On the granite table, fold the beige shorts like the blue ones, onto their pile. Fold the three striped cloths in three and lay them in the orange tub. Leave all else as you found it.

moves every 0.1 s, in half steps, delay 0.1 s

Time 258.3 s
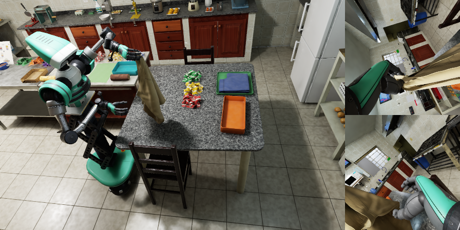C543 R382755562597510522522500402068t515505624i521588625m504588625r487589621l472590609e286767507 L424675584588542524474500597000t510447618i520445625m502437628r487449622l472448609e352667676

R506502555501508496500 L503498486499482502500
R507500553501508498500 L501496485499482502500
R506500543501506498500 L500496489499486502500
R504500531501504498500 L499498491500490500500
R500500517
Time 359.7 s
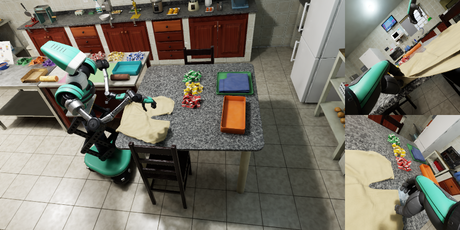C543 R420777576501600500575499566044t515518625i521576625m504576625r487576622l472579610e333761525 L355828657563577488426564520000t509448619i520447624m502438628r487450622l472448609e293765742

L514498490500508500500 B498493523
L515498488500510500500 B498493523
L517500489500510500500 B497492524
L517498489500508500500 B497492524
L517498487500508500500 B497492525
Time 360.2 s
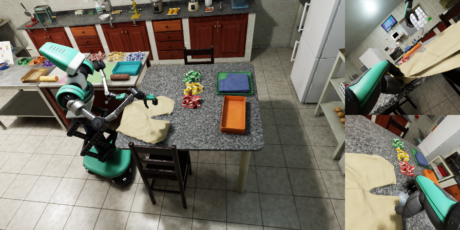C543 R423777584501600500569500572044t515518625i521576625m504576625r487576622l472579610e340761526 L355828658563577488426564520000t509448619i520447624m502438628r487450622l472448609e283765739

L517498487500510500500 B498492525
L517500489500510500500 B497491525
L517498489500510500500 B497491525
L517498487500510500500 B497492526
L517498487500510500500 B498492527
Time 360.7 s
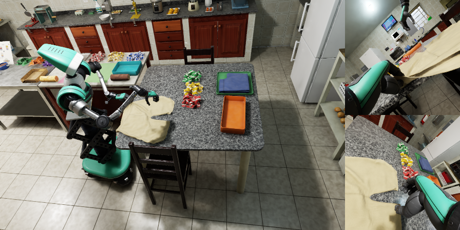C543 R424777594501600500562500578044t515518625i521576625m504576625r487576622l472579610e347761529 L355828658563577488426564520000t509448619i520447624m502438628r487450622l472448609e274765735

L519500488500510500500 B497491526
L519500488498510499500 B497491526
L517498487500510500500 B497492526
L517498487500510500500 B497492527
L517498487500512500500 B497491526
